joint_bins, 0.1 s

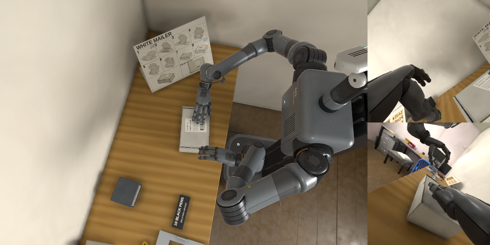R joints 16 53 -36 108 94 -54 -59, 464 -120 50, 2 24 -97, 9 97 24, 22, tips 58 103 74, 33 138 102, 6 146 108, -21 139 103. L joints 82 53 -127 144 153 112 -52, 421 151 170, 74 0 -67, -67 1 -74, 70, tips 17 -3 123, 27 -89 125, 6 -90 124, -16 -90 121. Torso joints 720. Base. Camera 487 406 1309, 6 -33 -94, -99 -15 -1

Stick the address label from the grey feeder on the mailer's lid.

128 132 132 132 131 125 131 67 128 128 128 129 130 126 128 131 125 128 132 124 128 128 128 128 128 127 128 186 128 128 128 128 128 128 128 128 128 128 128 128 128 128 128 128
